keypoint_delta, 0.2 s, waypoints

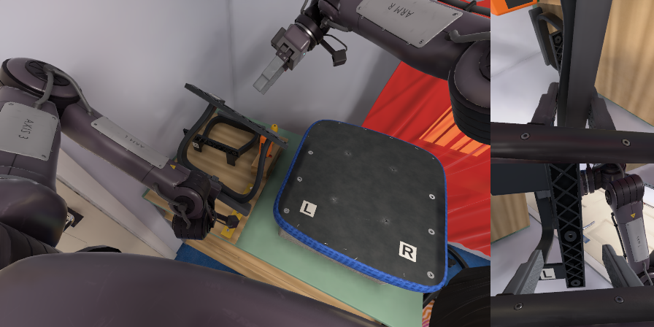R 38 311 426, -65 64 -42, -17 -66 -73, 70. L -101 585 328, 5 61 79, -50 70 -51, 31. Base. Head 17 55. Camera 846, 0 82 57, 100 0 0

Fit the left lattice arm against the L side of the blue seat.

R478522487500499499500500499 L500499499515479516485520486 B500500500
